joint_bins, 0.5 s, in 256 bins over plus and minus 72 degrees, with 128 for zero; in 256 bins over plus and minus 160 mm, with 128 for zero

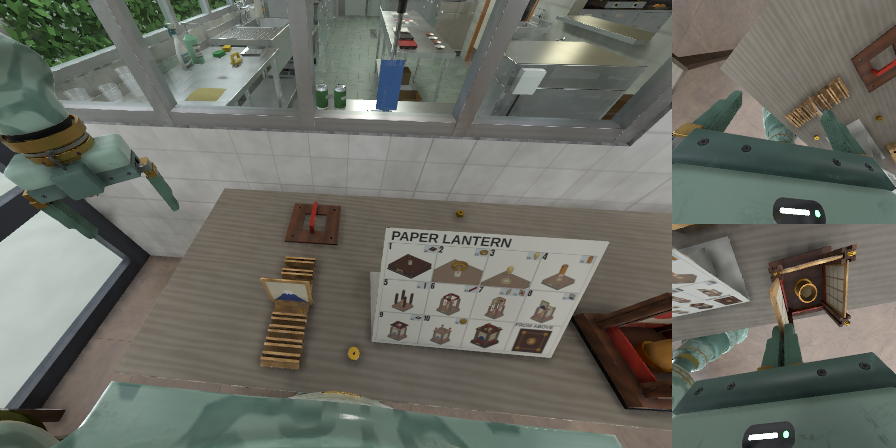R joints 70 107 -61 95 -121 115 -50, 277 -624 1117, 1 0 -100, 3 -100 0, 4. L joints 123 80 -103 124 -120 123 -143, 349 364 1137, 0 0 -100, 57 -82 0, 110. Torso joints 381. Base. Camera 128 6 1413, 64 5 -77, 8 -100 0

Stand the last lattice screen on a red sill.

134 128 110 130 134 111 137 0 128 128 128 128 128 128 128 255 128 128 128 128
